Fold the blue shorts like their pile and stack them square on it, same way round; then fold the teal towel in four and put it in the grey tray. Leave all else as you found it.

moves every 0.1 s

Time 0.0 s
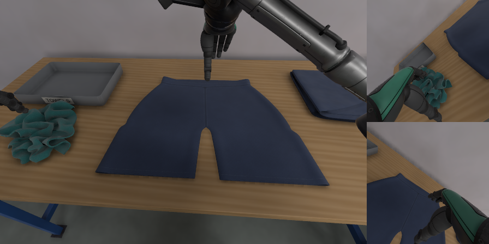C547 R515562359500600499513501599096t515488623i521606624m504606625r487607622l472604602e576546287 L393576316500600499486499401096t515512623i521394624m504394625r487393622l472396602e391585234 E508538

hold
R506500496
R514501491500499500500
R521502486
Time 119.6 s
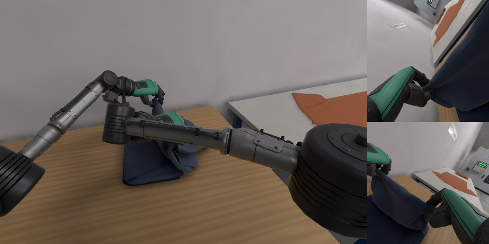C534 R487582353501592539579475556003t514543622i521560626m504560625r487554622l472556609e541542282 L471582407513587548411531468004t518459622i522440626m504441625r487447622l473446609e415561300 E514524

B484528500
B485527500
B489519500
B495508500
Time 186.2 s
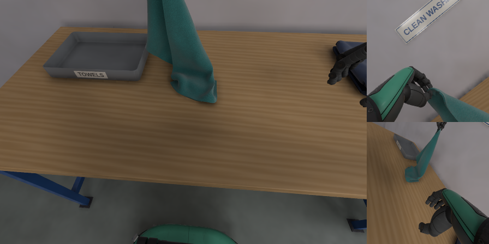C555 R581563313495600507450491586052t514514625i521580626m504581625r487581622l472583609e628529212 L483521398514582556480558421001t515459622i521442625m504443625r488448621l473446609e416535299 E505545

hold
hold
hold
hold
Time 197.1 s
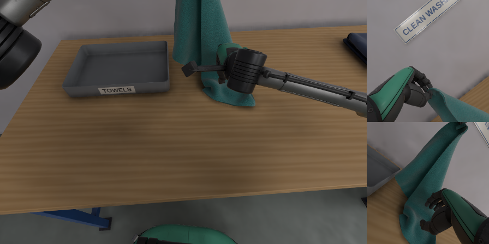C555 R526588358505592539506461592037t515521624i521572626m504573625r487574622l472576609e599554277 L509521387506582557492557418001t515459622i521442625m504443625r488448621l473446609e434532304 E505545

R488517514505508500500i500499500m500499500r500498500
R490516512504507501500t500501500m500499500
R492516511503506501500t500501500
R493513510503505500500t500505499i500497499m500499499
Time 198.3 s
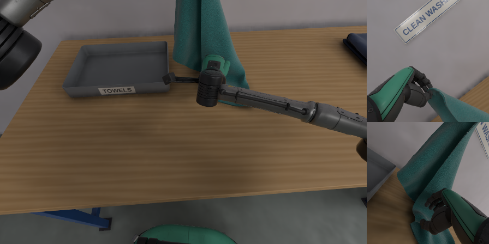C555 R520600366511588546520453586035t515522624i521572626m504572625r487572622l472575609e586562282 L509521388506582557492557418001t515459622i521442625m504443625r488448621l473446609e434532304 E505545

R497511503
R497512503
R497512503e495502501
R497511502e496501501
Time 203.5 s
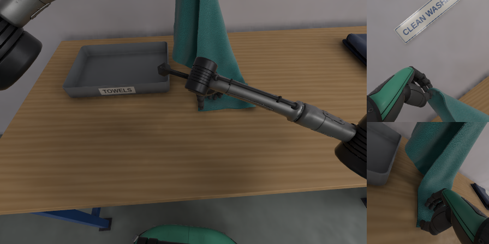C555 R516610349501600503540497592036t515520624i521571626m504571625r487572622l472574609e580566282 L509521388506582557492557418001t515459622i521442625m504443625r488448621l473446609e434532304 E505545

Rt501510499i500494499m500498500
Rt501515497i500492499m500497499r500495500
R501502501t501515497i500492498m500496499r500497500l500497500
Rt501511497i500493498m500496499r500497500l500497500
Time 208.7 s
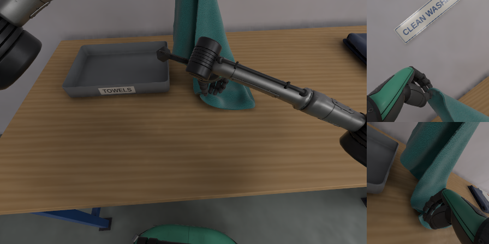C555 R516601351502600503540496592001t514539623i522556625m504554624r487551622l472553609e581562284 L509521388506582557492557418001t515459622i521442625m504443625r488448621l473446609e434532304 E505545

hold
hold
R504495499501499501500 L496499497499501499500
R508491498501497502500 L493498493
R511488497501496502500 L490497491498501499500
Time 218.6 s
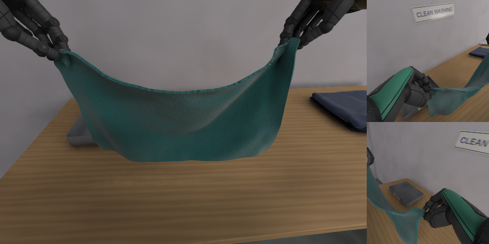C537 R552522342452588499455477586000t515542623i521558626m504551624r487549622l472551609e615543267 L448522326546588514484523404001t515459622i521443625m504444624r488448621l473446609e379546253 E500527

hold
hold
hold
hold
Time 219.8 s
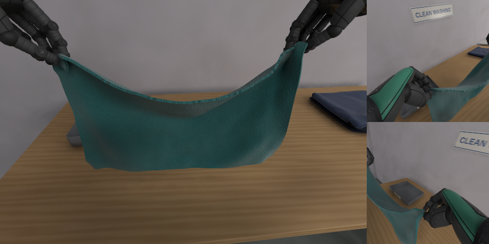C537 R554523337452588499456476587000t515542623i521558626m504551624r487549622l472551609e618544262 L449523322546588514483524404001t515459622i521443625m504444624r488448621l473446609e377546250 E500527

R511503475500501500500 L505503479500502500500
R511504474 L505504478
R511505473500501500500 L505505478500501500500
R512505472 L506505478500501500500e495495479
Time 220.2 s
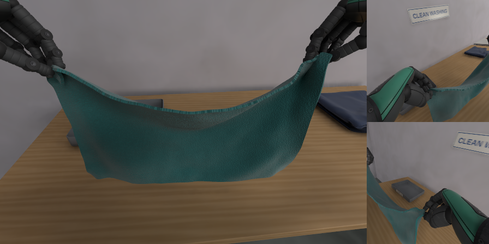C537 R559525326452588501458476587000t515542623i521558626m504551624r487549622l472551609e625543248 L451525313547588513482524405001t515459622i521443625m504444624r488448621l473446609e374543240 E500527

R511505472 L506505478500502500500e498507489
R510506475499501500500 L505506479e501517498
R508507479 L504507483499502500500e502521503
R507507482 L503507486
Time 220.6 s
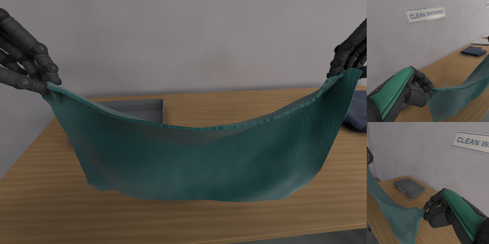C537 R563528316452588501459476588000t515542623i521558626m504551624r487549622l472551609e629532227 L453528305547587512480524405001t515459622i521443625m504444624r488448621l473446609e374548238 E500527

R505507487 L502508490
R504507492500501500500 L502508493500501500500
R503509497 L501509497
R502511501 L499511501
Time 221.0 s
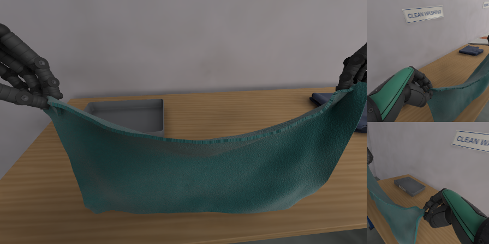C537 R565531312452588502460476588000t515542623i521558626m504551624r487549622l472551609e628525217 L454531302547587512479524405001t515459622i521443625m504444624r488448621l473446609e376556240 E500527

R501513503 L499514503
R500515504 L499515504499501501500
R500515504 L499515505
R500515505 L499515505500500500500
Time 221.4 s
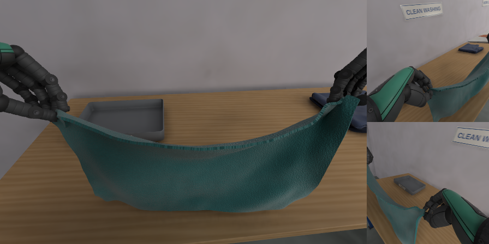C537 R566537313452587502460476589000t515542623i521558626m504551624r487549622l472551609e628525216 L454537303547588511478523405001t515459622i521443625m504444624r488448621l473446609e378562240 E500527

R500513507 L499514507
R499512509 L499513509
R499512512 L498512511
R499512514 L498512513
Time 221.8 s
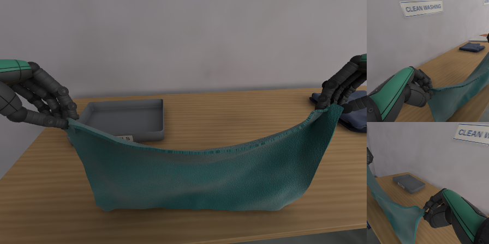C537 R565543317452588502460476589000t515542623i521558626m504551624r487549622l472551609e628527219 L453543307547587511478524405001t515459622i521443625m504444624r488448621l473446609e380567239 E500527

R499512515 L498512516
R499512517 L498512518
R499511518 L498512518
R498511519 L498511519
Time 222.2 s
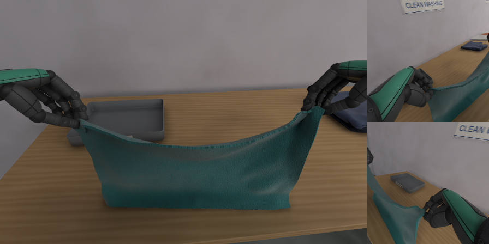C537 R565549325452587501460476589000t515542623i521558626m504551624r487549622l472551609e629533227 L452549314547587511478523405001t515459622i521443625m504444624r488448621l473446609e380568239 E500527

R498511520 L498511519
R498511519 L498512519
R498511518 L498511518
R499511518 L498511518
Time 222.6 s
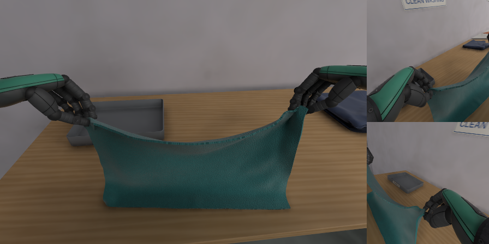C537 R564553332452588501460477589000t515542623i521558626m504551624r487549622l472551609e628541236 L452553321547587510478523405001t515459622i521443625m504444624r488448621l473446609e380568241 E500527

R499511517 L498512517500500501500
R499512516499500499500 L498512517
R498512517 L498512517499500500500
R498512518 L499513517499500500500
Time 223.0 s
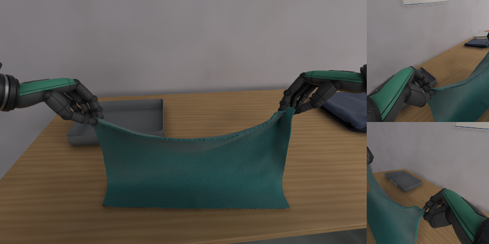C537 R563559340452588500460478589000t515542623i521558626m504551624r487549622l472551609e626548244 L451559330547588509477522405001t515459622i521443625m504444624r488448621l473446609e382569244 E500527

R498513518499499499500 L498513518499500501500
R499513518 L498513518499500501500
R499513518 L498513518499500500500
R499513517499500500500 L498513517499500500500
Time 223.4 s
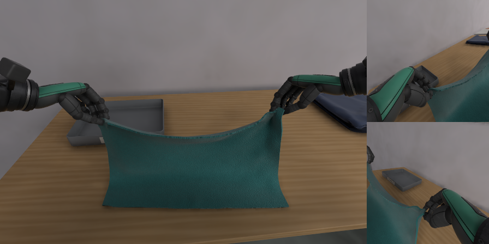C537 R562565348453588498458479589000t515542623i521558626m504551624r487549622l472551609e622553252 L450565338546588508477520405001t515460622i521443625m504444624r488448621l473446609e384571248 E500527

R498512516499500499500 L498513516
R498511516499500499500 L498512516499501501500
R499511516 L498511516
R499511515499499499500 L498510515499500501500
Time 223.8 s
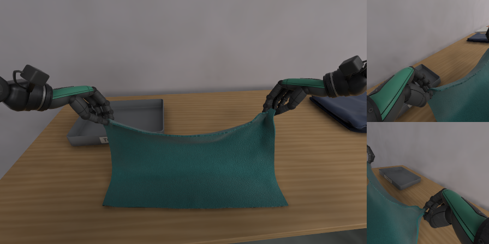C537 R562570355454589496458481589000t515542623i521558626m504551624r487549622l472551609e618557259 L449571345546589505475518405001t515460622i521443625m504444624r488448621l473446609e387573253 E500527

R499510513 L499510513499500500500
R499508512 L499509511499500500500
R499507510499500499500 L499507510499500500500
R499506508 L499505508499500501500
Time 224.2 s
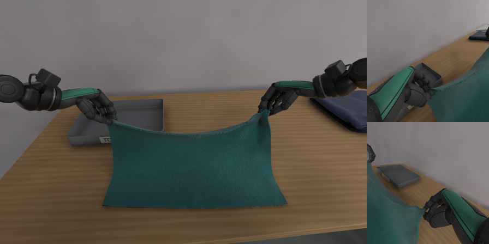C537 R561574360455589495457483588000t515542623i521558626m504551624r487549622l472551609e614558264 L449574350546589504475517405001t515460622i521443625m504444624r488448621l473446609e390574256 E500527

L500503504
R500500501500500500500
hold
hold
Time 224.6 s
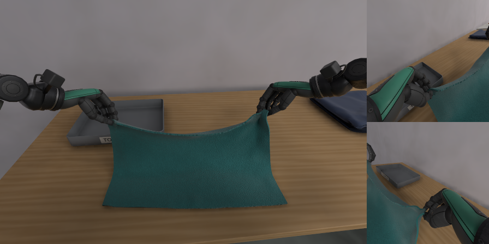C537 R561575362455589494456484589000t515542623i521558626m504551624r487549622l472551609e613559265 L449575351545589503475516405001t515460622i521443625m504444624r488448621l473446609e390574257 E500527

hold
hold
hold
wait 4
E500505
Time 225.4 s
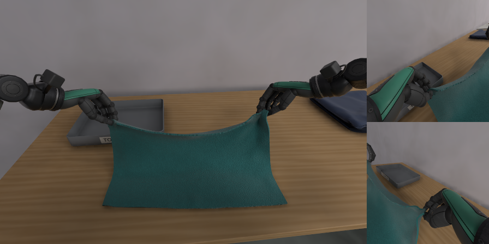C537 R561575362455589494456484589000t515542623i521558626m504551624r487549622l472551609e613559265 L449575351545589503475516405001t515460622i521443625m504444624r488448621l473446609e390574257 E500527

E500524
E500550
E500568
E500565
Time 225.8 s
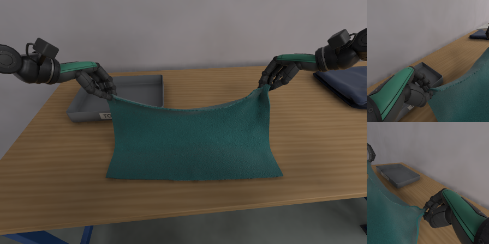C546 R561572363455589494456484589000t515542623i521558626m504551624r487549622l472551609e613555266 L449572353545589503475516405001t515460622i521443625m504444624r488448621l473446609e390571259 E500536

E500543
hold
hold
hold
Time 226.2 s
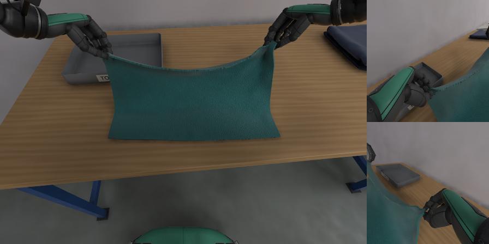C555 R561569365455589494456484589000t515542623i521558626m504551624r487549622l472551609e613553268 L449569354545589503475516405001t515460622i521443625m504444624r488448621l473446609e390568260 E500545

hold
hold
hold
R501502495501499499500 L500502497501501501500
R502505491502499499500 L500505493502502501500
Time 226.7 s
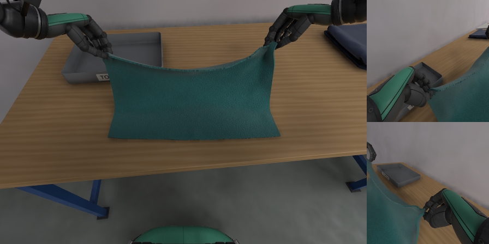C555 R561570364456590495455484588000t515542623i521558626m504551624r487549622l472551609e614553267 L449570354544590504474517405001t515460622i521443625m504444624r488448621l473446609e390568260 E500545

R502506487503499499500 L500507490502502502500
R502507484503499499500 L501508489502502502500
R502509483502499498500 L501508488502502502500
R502510483502499498500e512494481 L501509487502502502500
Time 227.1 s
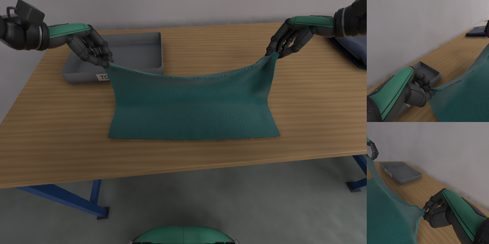C555 R562574357458591498454481587000t515542623i521558626m504551624r487549622l472551609e618553260 L449574349542591505471519406001t515460622i521443625m504444624r488448621l473446609e388569255 E500545

R502510482503499499500 L501510486503502502500
R503510480503498499500 L501511486502502502500
R503510480502498498500 L501510486502502502500
R502511481502499498500 L501511486502502502500t501491497
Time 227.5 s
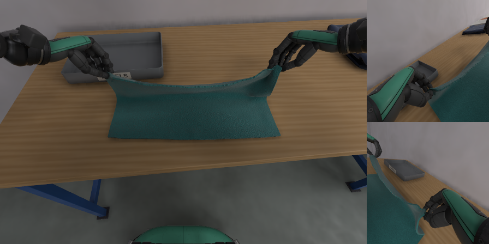C555 R563578349460592501452479585000t515542623i521558626m504551624r487549622l472551609e623549251 L450578343539592508468522408001t515460622i521443625m504444624r488448621l473446609e385569248 E500545

R501511483502499499500 L501511486502502502500
R501510484502499499500 L501510487502502502500
R502510484502498498500 L501510488502503502500
R501510484502498498500 L501511488502503502500
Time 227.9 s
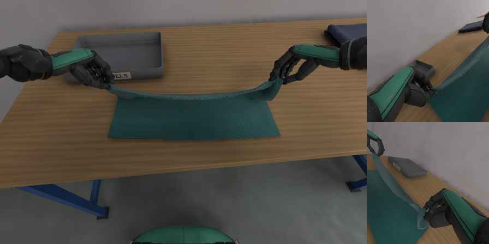C555 R564582343462593503450477584000t515542623i521558626m504551624r487549622l472551609e626545244 L450582338537592509464523410001t515460623i521443625m504444624r488448621l473446609e383568242 E500545

R501511484502498498500 L501511487501503503500
R501511484502498497500 L501511486501504503500
R501512484502497497500 L500512487502504503500
R500512484501497498500 L500512487502503503500
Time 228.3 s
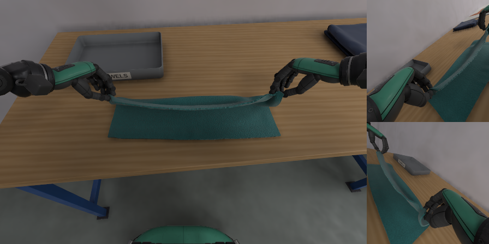C555 R565588335466594505446476581000t515542623i521558626m504551624r487549622l472551609e628539238 L450588332533594510458524412001t515460623i521443625m504444624r488448621l473446609e381567236 E500545

R500512485502498498500 L501512487501503503500
R500511485502498497500 L501512487501504503500
R501511485502498497500 L501511488502504503500
R501510486502498498500 L501510488502503503500
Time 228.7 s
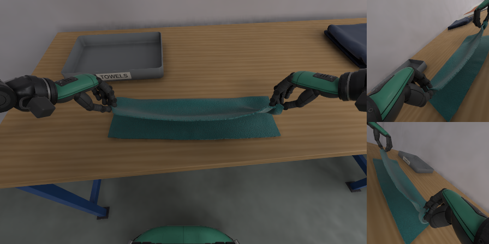C555 R565593329470595507443476579000t515542623i521558626m504551624r487549622l472551609e629534234 L450593327529595511453525415001t515460623i521443625m504444624r488448621l473446609e380565231 E500545

R500510488502498498500 L500509489501503503500
R500508489502498497500 L501509490501504503500
R500507490501498497500 L501507493501504503500
R500506492501498498500 L500506494502503503500
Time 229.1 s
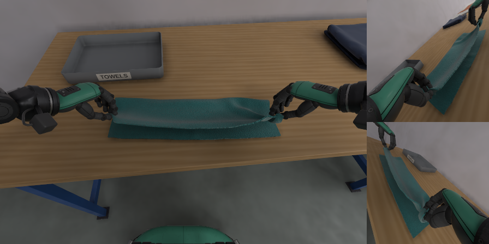C555 R565597325473596509440476576000t515542623i521558626m504551624r487549622l472551609e629529232 L450597323526596512448524418001t516460623i521443625m504444624r488448621l473446609e379564228 E500545

hold
hold
hold
hold
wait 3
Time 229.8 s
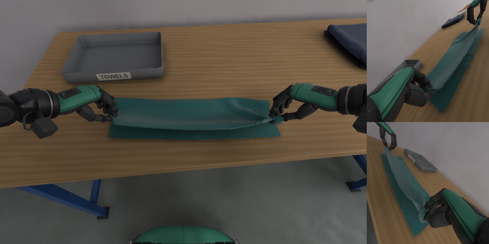C555 R565597324473596509440476576000t515542623i521558626m504551624r487549622l472551609e629529231 L450597322525596512447524419001t516460623i521443625m504444624r488448621l473446609e379564227 E500545

R500501499501499498500 L501501499497501502500
R500503498500499497500 L500502499495502505500
R500504498500499497500 L499502499493503507500
R499504498500499497500 L499503498492503509500
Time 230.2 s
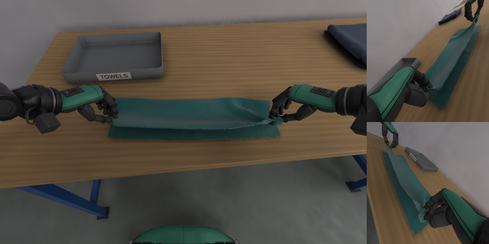C555 R566598324476597509438477575000t515542623i521557626m504551624r487549622l472551609e629529232 L450598322521598507444518419001t516460623i521443625m504444624r488448621l473446609e379563231 E500545

R499505497500499497500 L500503498491504510500
R500505497500499496500 L500504498490504510500
R500505497500499496500 L500504498490504510500
R499505497500499496500 L500504498490504510500
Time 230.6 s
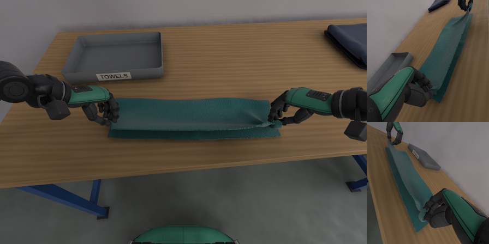C555 R565601322482598509436481574000t515542623i521557626m504551624r487549622l472551609e629530232 L450600320504599490438495422001t516460623i521443625m504444624r488448621l473446609e381564241 E500545

R499505498500499496500 L500504498491504509500
R500504498499499496500 L500503498491504509500
R500503498499499497500 L500503498492503508500
R500503498500499498500 L500503498494502506500
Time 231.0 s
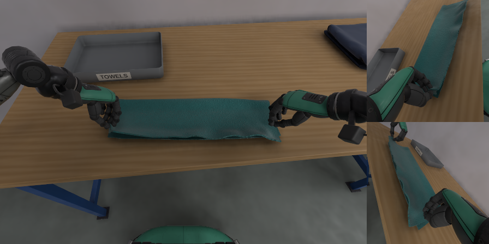C555 R565603321487599508434485573000t515544622i521553625m504552624r487549622l472551609e629531232 L449602319490597478435477427001t516460623i521443625m504445624r488448621l473446609e385568250 E500545

L500502499497501504500
R499500499500500499500t500495503i500500501m500500502r500498500l500498500
Rt500498503i500497501m500498502r500500499l500499500
Rm500498501r500502499l500502500
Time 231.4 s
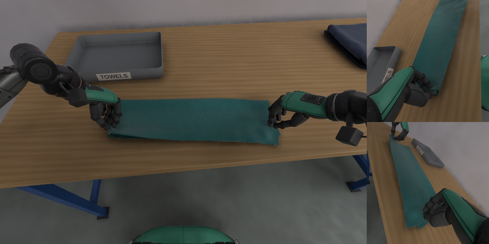C555 R565603321488599508433486573000t514542623i521553625m504552625r487549622l472550609e629531233 L449602319487596475435472429001t516460623i521443625m504445624r488448621l473446609e386568252 E500545

Rt501502499i500497499m500498499
Rt501506498i500495498m500498499
Rt501505498i500497498m500499499
Rt501505499
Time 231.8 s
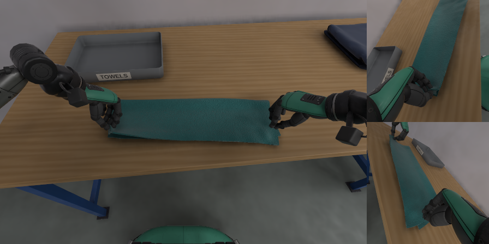C555 R565603321488599508433486573000t514541625i521549625m504550625r487551621l472552609e629531233 L449602318487596475435473429001t516460623i521443625m504445624r488448621l473446609e386568252 E500545

Rt501504499i499500500
hold
Rt501505499
hold
hold
Rt501504499i501499500
Rm500499500
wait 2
Rt501503499
hold
Ri499498499
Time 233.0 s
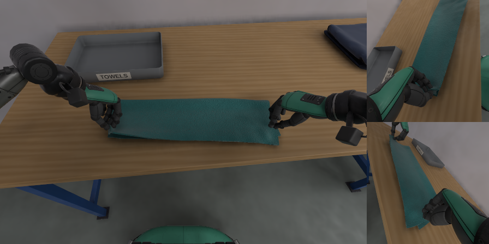C555 R565603321488599508433486573000t514542625i522551626m504550625r487551621l472553609e629531233 L449602319487596475435473429001t516460623i521443625m504445624r488448621l473446609e386568252 E500545

hold
Rt501504499
Ri500497499
hold
Rt501504499
hold
Ri499497499
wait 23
Rt501503499i500497499
hold
hold
hold
Rt501504499
hold
hold
hold
hold
hold
hold
hold
hold
hold
hold
hold
hold
hold
hold
hold
hold
hold
hold
hold
hold
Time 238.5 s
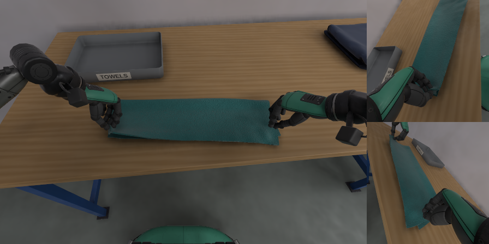C555 R565603321488599508433486573000t514542625i521552626m504550625r487551621l472553609e629531233 L449602319487596475435473429001t516460623i521443625m504445624r488448621l473446609e386568252 E500545

R499499498501495499500t501503499m500500499l500501500 L500500500
R498498496502490497500t501501499i500499499m500501499r500501501l500502500 L500501500
R497497495503489497500t501494500i500509501m500507500r500507501l500506500 L500502500
R496497494503489497500t501498500i500502499m500503500r500503500l500503500 L500503500
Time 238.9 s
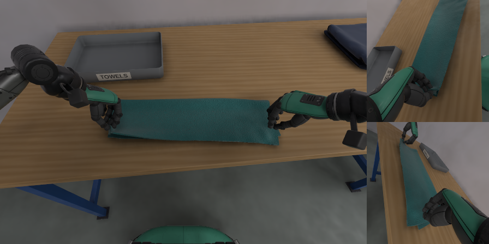C555 R565603320490599510425486565000t514541624i522553626m504552625r487553622l472555609e629531233 L449603319487596475435473429001t516460623i521443625m504445624r488448621l473446609e386568251 E500545

R496497494502488497500t501493500i500507500m500507501r500507500l500507500 L500503500
R496497494502488497500t500498500i500501499m500502500r500502500l500503500 L500503500
R496497494502488496500t500492500i500507500m500507500r500508500l500507500 L500502500
R496498494502489496500t500498500i500502500m500502500r500502500l500502500 L500502500
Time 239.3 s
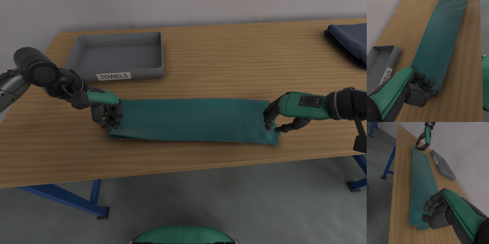C555 R563601317494599512413489548011t515534624i521560625m504560625r487560622l472562609e629531233 L449604319487596475435473429001t516460623i521443625m504445624r488448621l473446609e386569251 E500545

R495499494503489498500t500493500i500507500m500507500r500507500l500507500 L500502500501500499500
R495501494503489498500t500498500i500502500m500502500r500502500l500502500 L500502501503500498500
R496502494503489498500t500493500i500507500m500507500r500507500l501507500 L501501501504500498500
R496503495503489498500t500498500i500501500m500502500r500502500l501502500 L501501501503500498500
